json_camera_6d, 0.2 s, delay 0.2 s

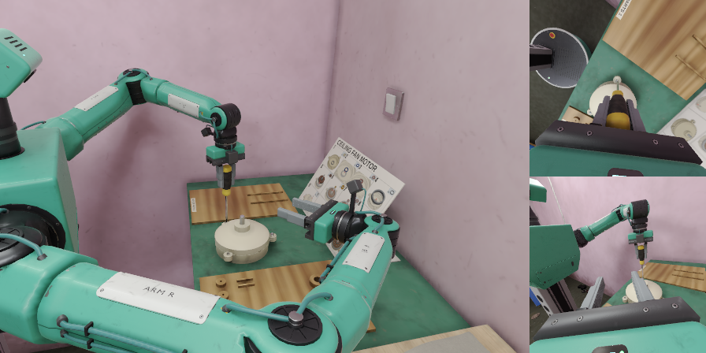R 59 73 792, -80 -23 56, 60 -32 73, 50. L -121 18 1075, -3 91 40, 80 -22 56, 29. Base. Camera 651, 2 -91 -41
{"right": {"position": [0.059, 0.073, 0.792], "rotation": [-0.005, -0.919, -0.393, 0.605, -0.316, 0.731], "gripper": 0.050}, "left": {"position": [-0.121, 0.018, 1.075], "rotation": [-0.599, -0.341, 0.725, 0.800, -0.220, 0.558], "gripper": 0.029}, "base": [0.000, 0.000, 0.000]}

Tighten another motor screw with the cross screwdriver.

{"right": {"position": [0.059, 0.073, 0.792], "rotation": [-0.005, -0.920, -0.393, 0.605, -0.316, 0.731], "gripper": 0.050}, "left": {"position": [-0.122, 0.016, 1.076], "rotation": [-0.999, -0.043, 0.005, 0.021, -0.407, 0.913], "gripper": 0.019}, "base": [0.000, 0.000, 0.000]}
